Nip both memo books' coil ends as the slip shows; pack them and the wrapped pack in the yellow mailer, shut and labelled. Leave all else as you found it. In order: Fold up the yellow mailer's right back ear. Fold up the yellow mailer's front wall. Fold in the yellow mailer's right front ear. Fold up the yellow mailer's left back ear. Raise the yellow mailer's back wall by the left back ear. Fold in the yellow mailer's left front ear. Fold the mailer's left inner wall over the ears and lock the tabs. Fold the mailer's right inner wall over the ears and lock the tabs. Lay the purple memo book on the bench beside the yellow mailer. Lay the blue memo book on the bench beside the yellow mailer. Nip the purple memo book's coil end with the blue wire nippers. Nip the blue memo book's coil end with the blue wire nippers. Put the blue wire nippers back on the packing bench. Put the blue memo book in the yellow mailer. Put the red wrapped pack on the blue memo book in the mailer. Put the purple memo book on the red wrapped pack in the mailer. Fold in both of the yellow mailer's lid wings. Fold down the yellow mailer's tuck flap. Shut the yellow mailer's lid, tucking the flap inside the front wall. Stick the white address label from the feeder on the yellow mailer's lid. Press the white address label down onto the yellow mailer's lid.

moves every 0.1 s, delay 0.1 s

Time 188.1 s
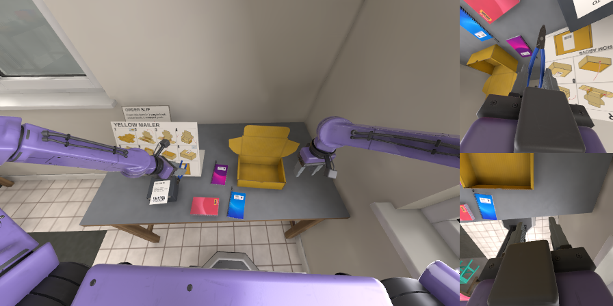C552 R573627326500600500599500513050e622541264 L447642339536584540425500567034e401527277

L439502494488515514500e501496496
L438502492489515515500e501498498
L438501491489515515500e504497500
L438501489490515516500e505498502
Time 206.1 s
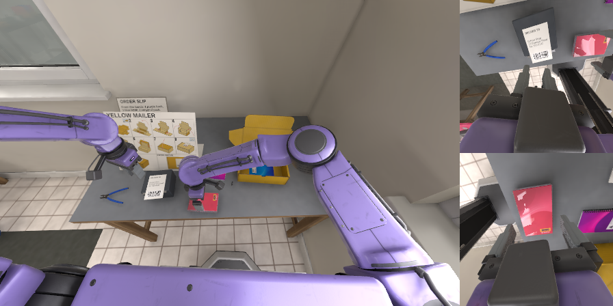C552 R473657313500600500499500600094e548565303 L419621320500600501595500467029e411510258

R500528501500503500500
R500541501500504500500
R500542501500504500500e491526499
R501530501e496521499
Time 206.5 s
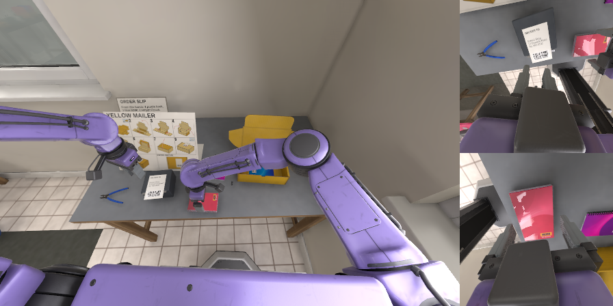C552 R472664313500600499502501600094e546569303 L419621320500600501595500467029e411510258

R501516500
hold
R500501500
R500500500500500500493
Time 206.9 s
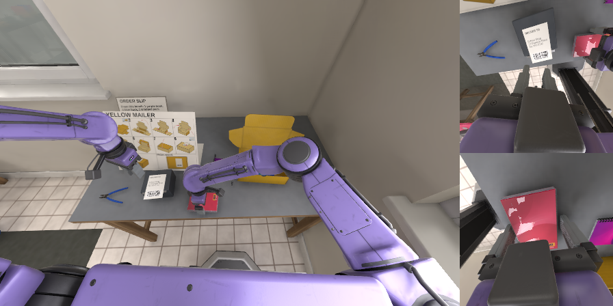C552 R473671313500600500504500600094e545574303 L419620320500600501595500467029e411510257

hold
R500500500
hold
R500500500500500500492
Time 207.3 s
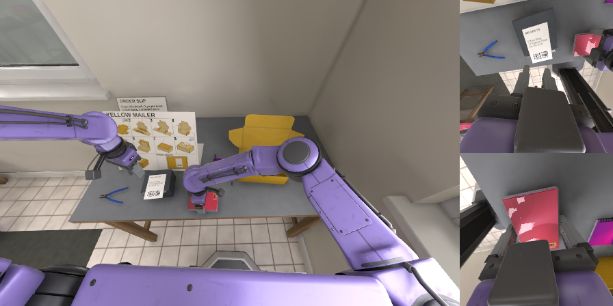C552 R473671314500600500504500600087e545574303 L419620320500600501595500467029e411510257

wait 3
R500500500500500500492
hold
hold
R500478500
R500456500
R502437501e513459501
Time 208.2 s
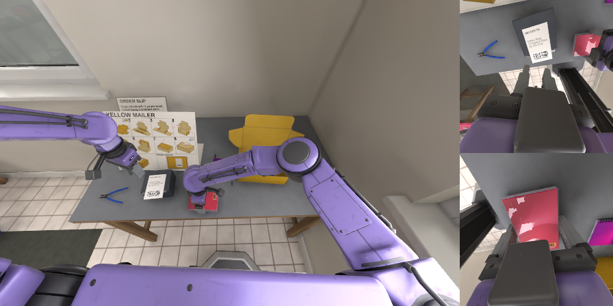C552 R472670313500600500504500600086e545573303 L419620320500600501595500467029e411510257

R506435503e518461500
R519443510500501500500e528467501
R533455518e537475502
R547471526
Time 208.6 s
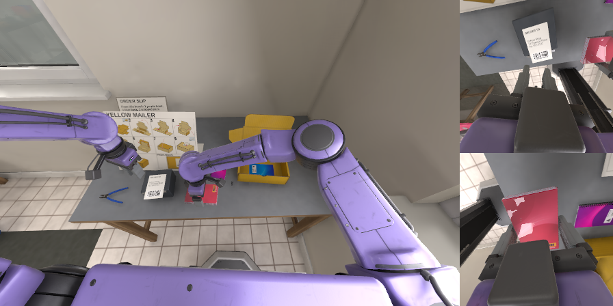C552 R474650315500600500504500600086e551560303 L419620320500600501595500467029e411510258

R554484530
R558493532499501499500
R559496532e548499497
R558496532e547502495
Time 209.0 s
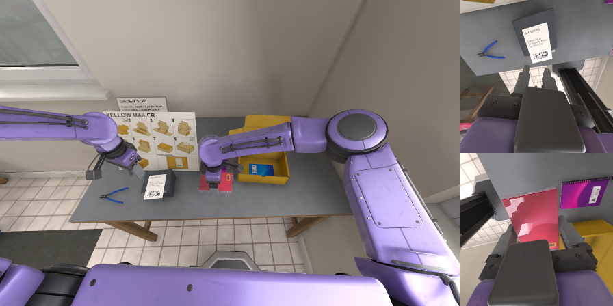C552 R491643324499600500505500600086e566555304 L419620320500600501595500467029e410510257

R558497531e544504494
R558497532500501500500e543503491
R558497532e539503490
R558497532e537505489
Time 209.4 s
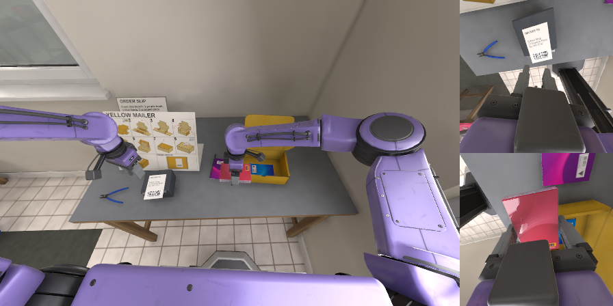C552 R511642335500600499506501600086e582556302 L419620320500600501595500467029e411510257

R558497532e532504489
R558500532500501499500e528507490
R555507531e523511492
R545524527e515519496
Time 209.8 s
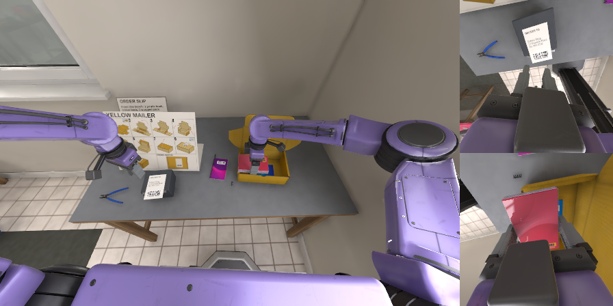C552 R530641346499600499506501600086e594558298 L419620320500600501595500467029e411510257

R532541521e506527501
R517555514
R507559509
R501548504
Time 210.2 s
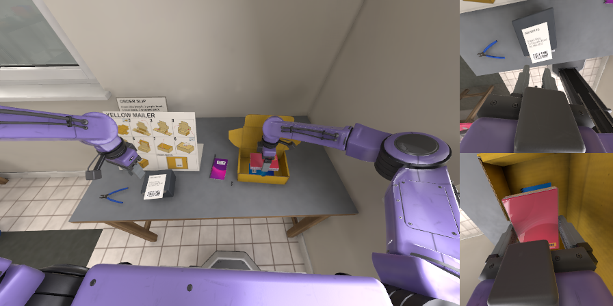C552 R543652354500600499507501600086e597566298 L419620320500600501595500467029e410510257

R499532502
R499519500
R499514499501500500510
R499509500
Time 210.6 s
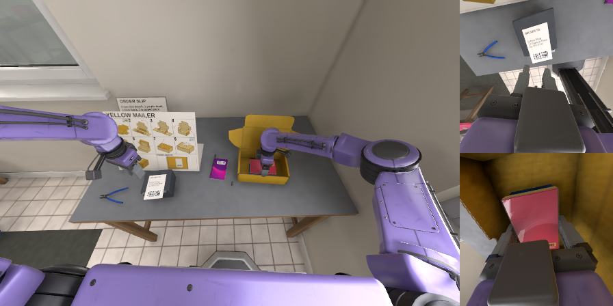C552 R544666355500600499507501600086e594573300 L419620320500600501595500467029e411510257

hold
hold
R500501499
hold
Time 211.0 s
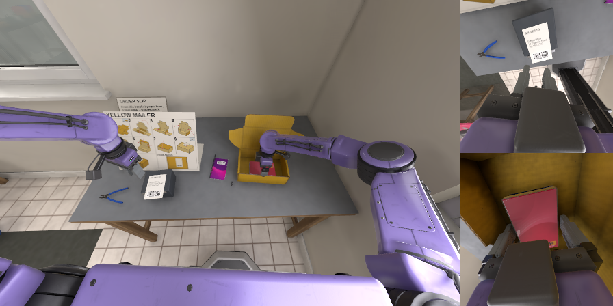C552 R544668356500600500507500600094e593574300 L419620320500600501595500467029e411510257

hold
hold
R500476500e507490496
R498453500500501500500e510478495
R490437501500504500500e506469496
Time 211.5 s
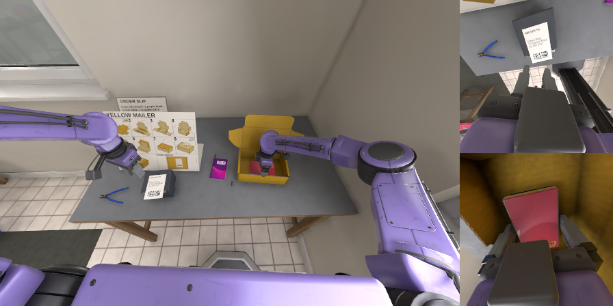C552 R544668355500600500507500600094e593574300 L419620320500600501595500467029e411510257

R480442498500509500500
R466462491500515500500
R457483484500520500496
R454498482499522500500
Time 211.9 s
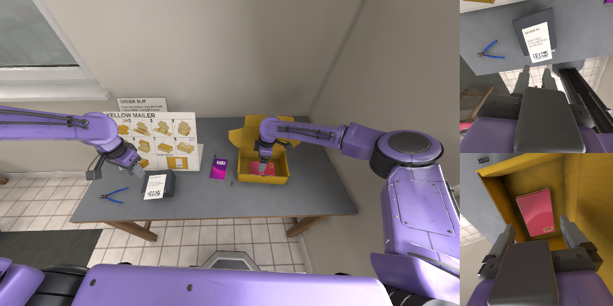C552 R538648355500600500516500599094e594564299 L419620320500600501595500467029e410510258

R458503487499524500500e472496509
R462503494500524500500
R466504498500524500500
R468504501500524501500
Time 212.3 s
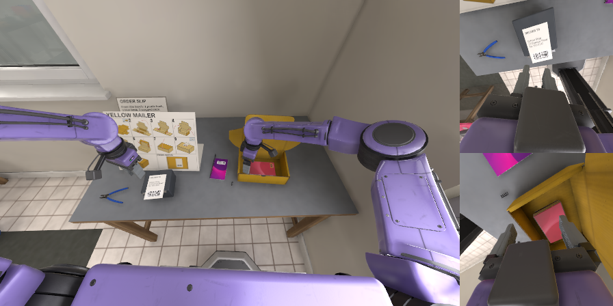C552 R524648350500600500542500591090e584561302 L419620320500600501595500467029e411510258

R470503502500524501497
R472503503500524501500
R473502503500524500500e474501503
R475502504500524500500e474503503
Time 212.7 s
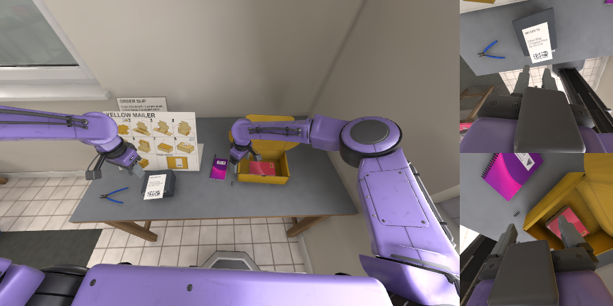C552 R513649350500600500566501575087e574560304 L419620320500600501595500467029e411510257

R476502504500524500500e476504502
R477502507501524500500
R477503509501524500500
R478502511501524500500
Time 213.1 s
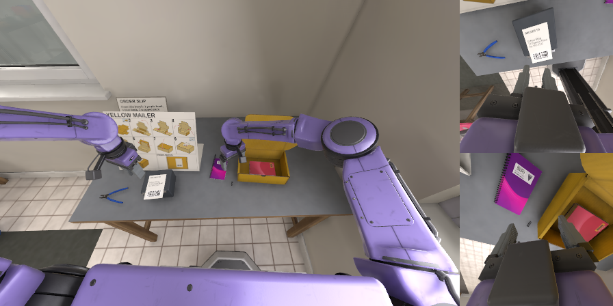C552 R504650352500600499585500553087e565561305 L419620320500600501595500467029e411510258

R479502512500524500500
R480502513500524501500
R480502514500524501500
R481503512501524500500
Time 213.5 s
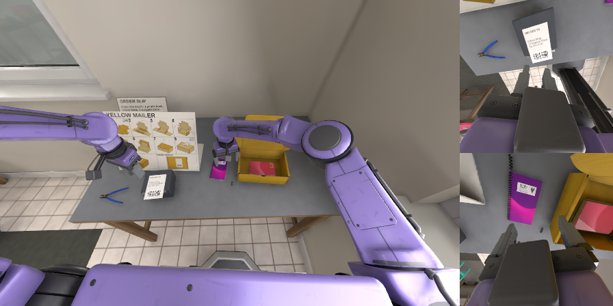C552 R497651356500600499596500527087e555564305 L419620320500600501595500467029e411510258

R482505510501523500500
R482512506501521500500
R484518504501518500500
R488516502500512500500
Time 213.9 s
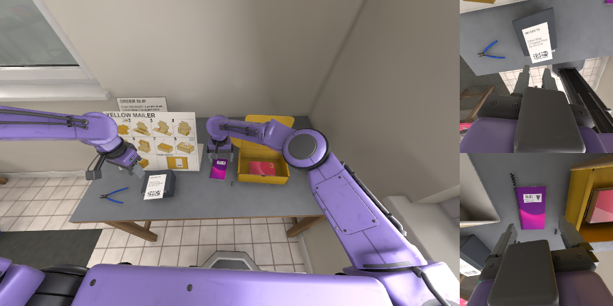C552 R491653359500600500600500499087e546568303 L419620320500600501595500467029e411510258

R494509501
hold
hold
hold
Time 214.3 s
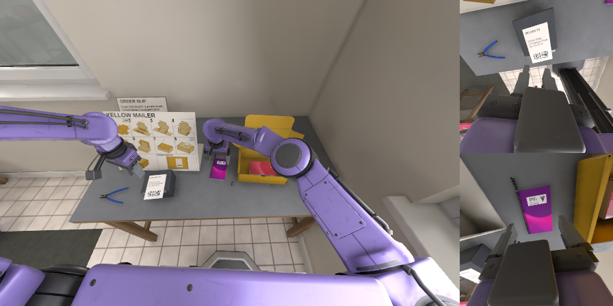C552 R488657360500600499599500488087e541573302 L419620320500600501595500467029e411510257

R500519498501501500500
R500537496e496526498
R500546495
R500538497
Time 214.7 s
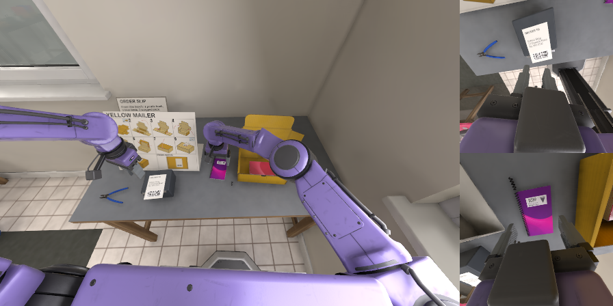C552 R488662359500600500599500488087e540576302 L419620320500600501595500467029e411510258

R500523499
hold
hold
R500500500500500500493
